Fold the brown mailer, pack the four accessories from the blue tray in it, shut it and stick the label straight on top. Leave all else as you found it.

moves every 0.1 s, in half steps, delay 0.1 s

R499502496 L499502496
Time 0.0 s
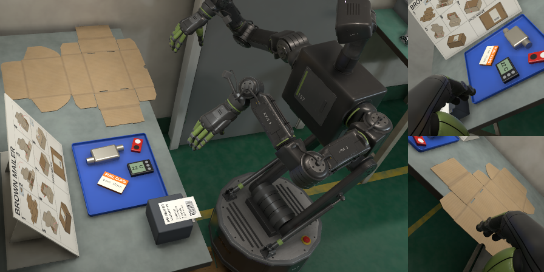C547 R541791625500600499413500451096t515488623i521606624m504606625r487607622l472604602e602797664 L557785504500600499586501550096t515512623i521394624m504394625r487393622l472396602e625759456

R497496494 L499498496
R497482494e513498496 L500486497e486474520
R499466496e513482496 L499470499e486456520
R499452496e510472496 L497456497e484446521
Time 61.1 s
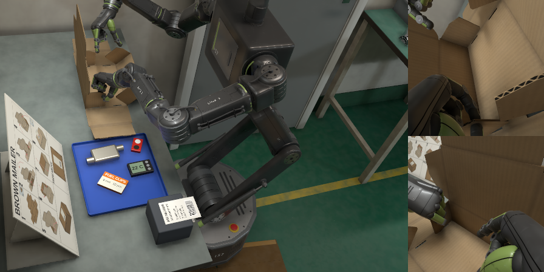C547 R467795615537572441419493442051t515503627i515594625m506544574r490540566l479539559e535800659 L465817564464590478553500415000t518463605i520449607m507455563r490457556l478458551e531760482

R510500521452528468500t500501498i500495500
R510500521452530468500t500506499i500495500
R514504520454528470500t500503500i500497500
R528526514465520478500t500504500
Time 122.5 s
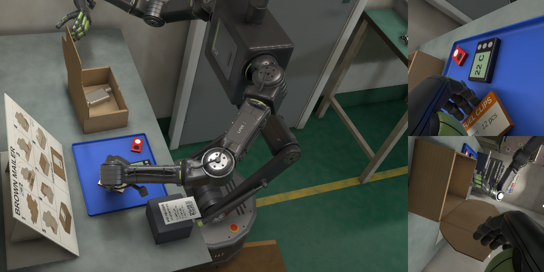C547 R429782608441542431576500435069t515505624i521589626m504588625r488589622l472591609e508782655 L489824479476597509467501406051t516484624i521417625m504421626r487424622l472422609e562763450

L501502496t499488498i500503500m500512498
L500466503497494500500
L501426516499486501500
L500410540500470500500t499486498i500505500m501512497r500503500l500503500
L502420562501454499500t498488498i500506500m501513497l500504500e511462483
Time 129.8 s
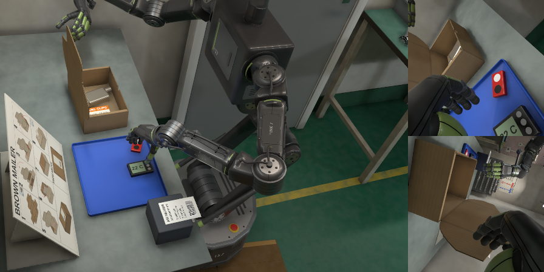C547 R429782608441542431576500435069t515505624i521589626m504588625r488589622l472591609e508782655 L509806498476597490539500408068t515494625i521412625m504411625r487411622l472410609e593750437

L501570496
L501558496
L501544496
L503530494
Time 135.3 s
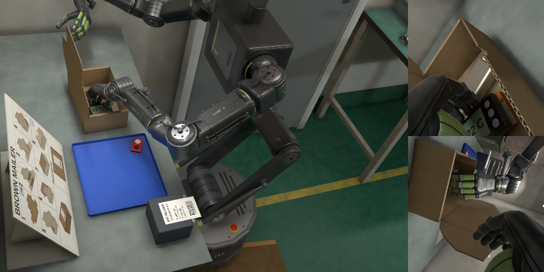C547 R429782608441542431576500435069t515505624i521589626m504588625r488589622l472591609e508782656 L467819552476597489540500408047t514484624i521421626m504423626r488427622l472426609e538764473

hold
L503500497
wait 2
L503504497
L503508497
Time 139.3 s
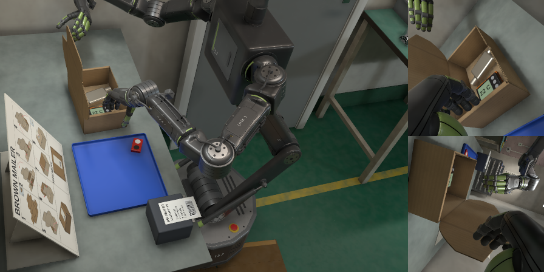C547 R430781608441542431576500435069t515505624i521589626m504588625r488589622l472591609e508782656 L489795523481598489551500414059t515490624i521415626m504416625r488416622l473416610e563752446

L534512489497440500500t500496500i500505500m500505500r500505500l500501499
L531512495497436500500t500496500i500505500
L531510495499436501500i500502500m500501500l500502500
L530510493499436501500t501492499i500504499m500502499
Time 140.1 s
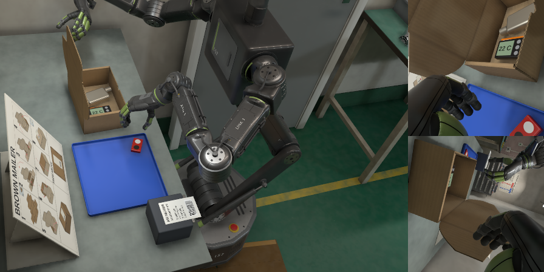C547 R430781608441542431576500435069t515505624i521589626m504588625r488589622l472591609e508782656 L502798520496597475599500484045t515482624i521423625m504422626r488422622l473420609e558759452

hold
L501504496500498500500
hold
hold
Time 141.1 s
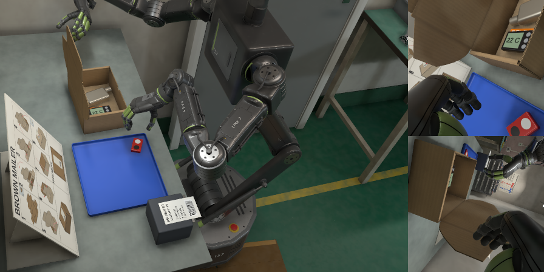C547 R430781608441542431576500435069t515505624i521589626m504588625r488589622l472591609e508783656 L504798520498597474600500492047t515484624i521422625m504422625r488422622l473420609e556759452

L497542494
L496576496
L496586499500498500500
L496580499
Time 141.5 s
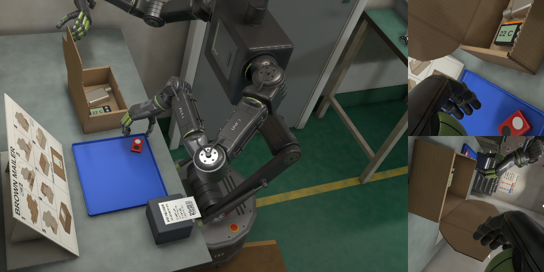C547 R430781608441542431576500435069t515505624i521589626m504588625r488589622l472591609e508783656 L503809520498597474600500492048t515485624i521422625m504422625r487421622l473419609e558763453

L500568497e469532539
L501558496e470524535
L501544496
L503532497t500496500i500504500m500504500r500504500l500504500
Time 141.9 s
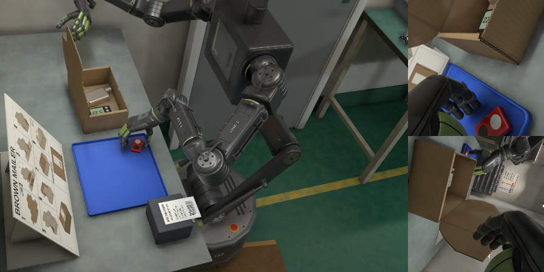C547 R430781608441542431576500435069t515505624i521589626m504588625r488589622l472591609e508782656 L502823520498597474600500493048t515485624i521422625m504422625r488421622l473419609e560770455

L504518496t500495500i500502500m500501500
L509512497t501490499i500504500m500502500
Lt501489498i501506500m500502500r500504500l500504500
Lt501487498i501509500m500503500r500504500l500504500
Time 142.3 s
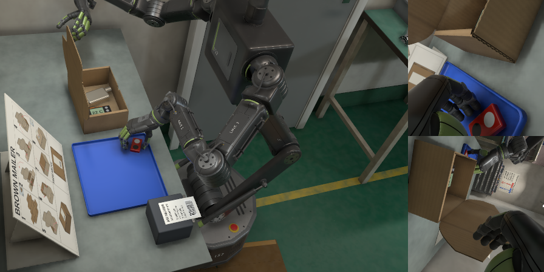C547 R430781608441542431576500435069t515505624i521589626m504588625r488589622l472591609e508782656 L502824520497597474600502493038t515476624i520422625m504424625r488425622l473423609e560771455

Lt501490498i501510499m500504499r500504500l500504500
L509512494t500493499i501510499m500504500r500504500l500504500
Lt500494499i501511499m500506499
Lr500503500l500503500
Lm500506499
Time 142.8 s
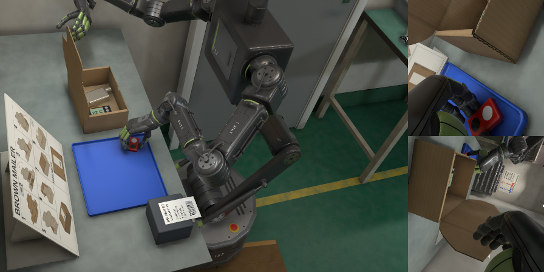C547 R430781608441542431576500435069t515505624i521589626m504588625r488589622l472591609e508782656 L502824520496597474600502493030t516471623i520424626m504426625r488431622l472429609e560771455

L509492497500502494500t499493498i500512498r500502500l500502500
L509454497500506494500m501507499
L501428501500518500500i500507499m501505499r500502500l500502500
L497432508500536500500t500493498i500504499m500503499r500501500
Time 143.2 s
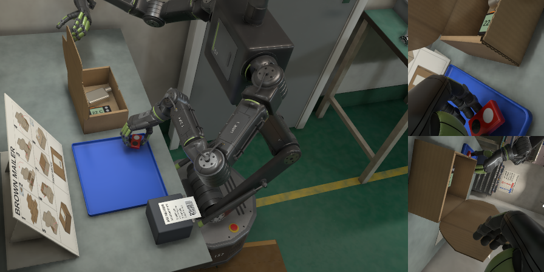C547 R430781608441542431576500435069t515505624i521589626m504588625r488589622l472591609e508783656 L503817521497597474599500489030t515473623i521428625m504428625r488433622l472431609e560769454

L494446514500548500500e457452508
L491454517500554500500
L491460517501558499500t501491498i500505499m500504499
L491460517501560499500t501489498i500506499
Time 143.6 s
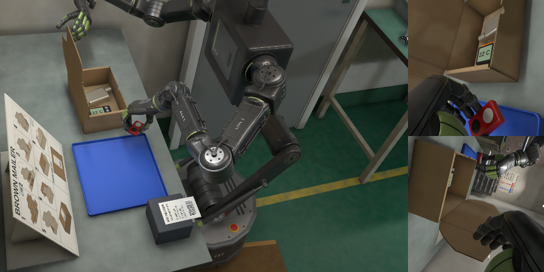C547 R430781608441542431576500435069t515505624i521589626m504588625r488589622l472591609e508783656 L501804525487597477586500450030t515473623i521428625m504428625r488434622l472432609e561757448

L484462518501558501500i500507499
L470470524501552501500m501505499
L450480529500544500500t501488497r500501500
R503500497500500500500 L429488533500536500500m500506499
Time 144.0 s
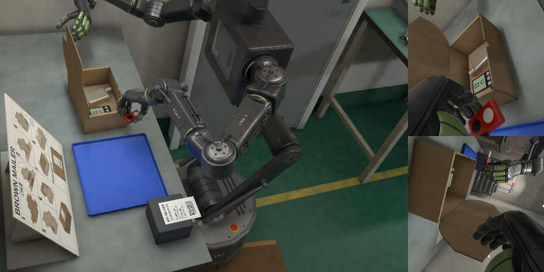C547 R430781608441542431576500435069t515505624i521589626m504588625r488589622l472591609e508783656 L493797531479597484561500421029t516472624i521428625m504428625r488434622l472432609e558750449

L416496537503530500500
L413500540501528501500
L422510543501524501500
L436522552501516501500e411504598
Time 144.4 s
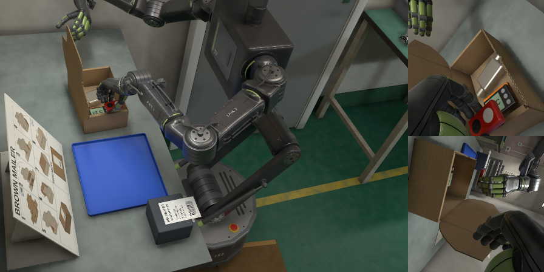C547 R430781608441542431576499435069t515505624i521589626m504588625r488589622l472591609e508783656 L475797541477597489543500410029t516472624i521428625m504428626r488435622l472432609e544749459

L454540553500508500500e424514597
L473558546499504501500e440522587
L488572531
L497572511
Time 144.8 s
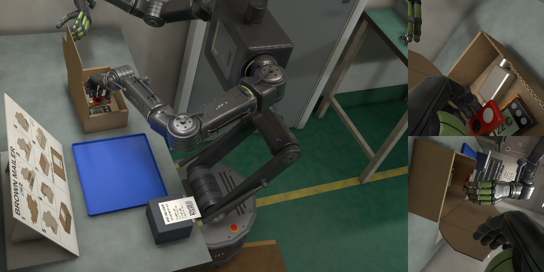C547 R430781608441542431576499435069t515505624i521589626m504588625r488589622l472591609e508783656 L467808551477597489539499408029t516472624i521428625m504428626r488435622l472432609e536754470

L501558501
L503538497501500501500t501490498m501505499
L503520497t501492498i499505499m501504499
R504502499
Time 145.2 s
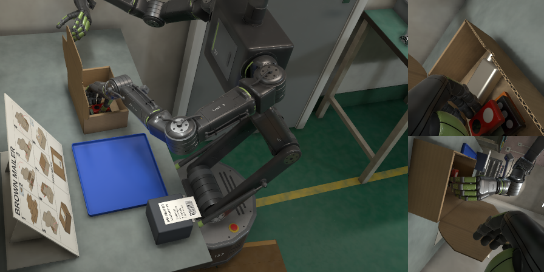C547 R430781608441542431576499435069t515505624i521589626m504588625r488589622l472591609e508783656 L467817551476597490539500408030t516473624i521428625m504428626r488435622l472432609e536759472

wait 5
L503500497
hold
L503500497
hold
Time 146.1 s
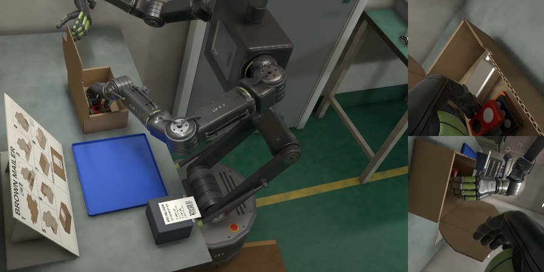C547 R430781608441542431576499435069t515505624i521589626m504588625r488589622l472591609e508783656 L467817551476597490539500408030t516473624i520428625m504428626r488435622l472432609e537759472

hold
L503504497
L503508497
L503510497
L501512499
L501512499
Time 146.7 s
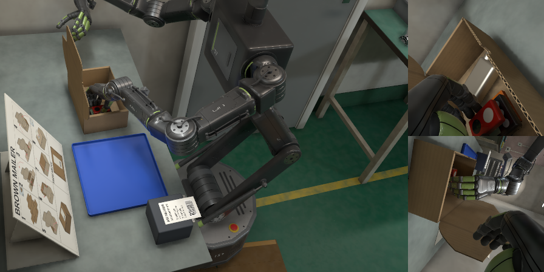C547 R430781608441542431576499435069t515505624i521589626m504588625r488589622l472591609e508783656 L467818551476597490539500408030t516473624i520428625m504428626r488435622l472432609e537760472

L503512497
R506500497 L504498496t501490498
hold
hold
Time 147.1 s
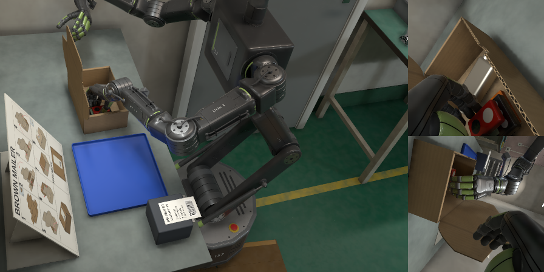C547 R430781608441542431576499435069t515505624i521589626m504588625r488589622l472591609e508783656 L467818551476597490539500408030t516473624i520428625m504428626r488435622l472432609e537760472

hold
hold
hold
Lt500492498
Re489500486 L501502499
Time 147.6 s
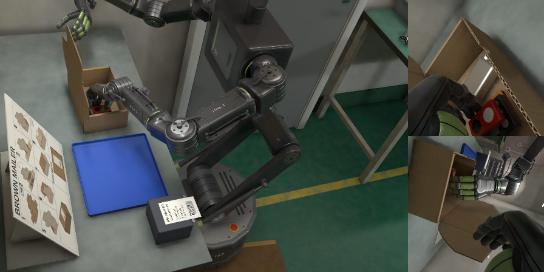C547 R430781608441542431576499435069t515505624i521589626m504588625r488589622l472591609e508783656 L467818551476597490539500408030t517473624i520428625m504428626r488435622l472432609e537760472

R504500496500500500500e488506473
Re487500481
hold
hold
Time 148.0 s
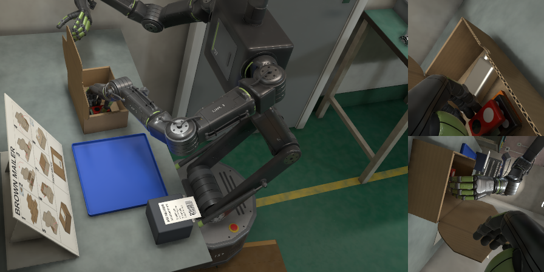C547 R430781608441541431576499435069t515505624i521589626m504588625r488589622l472591609e508786651 L467818551476597490539500408030t517473624i520428625m504428626r488435622l472432609e537760472

hold
Le480506537
Le484526541
Le490542544
Le491548548
